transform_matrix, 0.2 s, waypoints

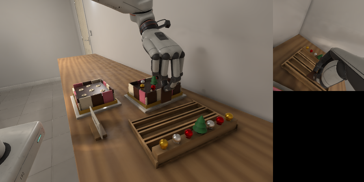R 682 -11 937, 0 0 -100, 15 -99 0, 2, tips 22 54 176, 33 77 178, 9 77 178, -14 57 87, -30 56 78. Camera 438 -406 1121, 27 87 -41, 94 -33 -6
matrix: 0.989 0.148 -0.002 0.682 0.148 -0.989 0.002 -0.011 -0.001 -0.002 -1.000 0.937; gripper: 0.002; thumb: 0.022 0.054 0.176; index: 0.033 0.077 0.178; middle: 0.009 0.077 0.178; ring: -0.014 0.057 0.087; little: -0.030 0.056 0.078

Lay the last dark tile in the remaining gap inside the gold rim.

matrix: 0.908 0.419 -0.003 0.629 0.419 -0.908 0.000 0.036 -0.003 -0.001 -1.000 0.978; gripper: 0.000; thumb: 0.022 0.061 0.174; index: 0.033 0.072 0.176; middle: 0.009 0.074 0.176; ring: -0.014 0.058 0.082; little: -0.030 0.058 0.074
